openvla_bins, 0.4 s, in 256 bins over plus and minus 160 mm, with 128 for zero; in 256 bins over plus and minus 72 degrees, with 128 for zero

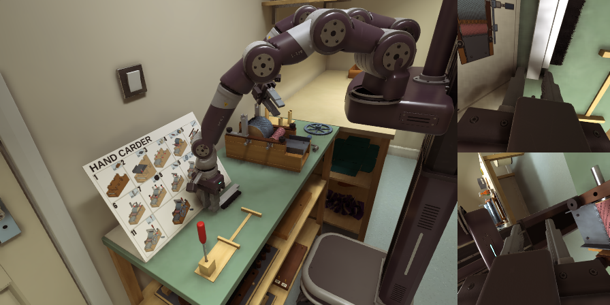R 182 -162 957, 47 78 -42, -20 55 81, 36. L -58 173 850, 7 87 48, 81 24 -54, 28. Base. Camera 581, -7 -87 -48

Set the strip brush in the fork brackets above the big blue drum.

128 128 128 128 128 128 99 128 133 131 128 127 128 66 128 128 128
